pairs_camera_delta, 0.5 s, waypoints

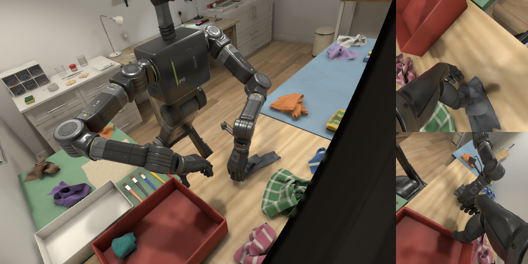R -9 162 812, 17 75 63, 72 -54 44, 60, tips 15 9 124, 21 84 125, 4 84 125, -13 85 122, -28 87 109. L 185 158 984, 46 48 75, 61 -78 13, 53, tips 15 -13 124, 21 -81 125, 4 -81 126, -13 -81 122, -28 -83 109. Base. Camera 1619, -17 -75 -64

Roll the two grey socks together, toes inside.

R: position x=-1 y=+0 z=+1 rotation rx=+0.3 ry=-0.1 rz=+0.5 grip=+1 thumb thumb_x=+0 thumb_y=+0 thumb_z=+0 index index_x=+0 index_y=+1 index_z=+0 middle middle_x=+0 middle_y=+0 middle_z=+0 ring ring_x=+0 ring_y=+0 ring_z=+0 little little_x=+0 little_y=+0 little_z=+0 | L: position x=+7 y=-11 z=-1 rotation rx=+0.1 ry=+0.0 rz=-0.1 grip=+15 thumb thumb_x=+0 thumb_y=+7 thumb_z=+0 index index_x=+0 index_y=-7 index_z=+0 middle middle_x=+0 middle_y=-8 middle_z=+0 ring ring_x=+0 ring_y=-7 ring_z=+0 little little_x=+1 little_y=-7 little_z=+0 | base forward=+0 left=+0 turn_left=+0.0
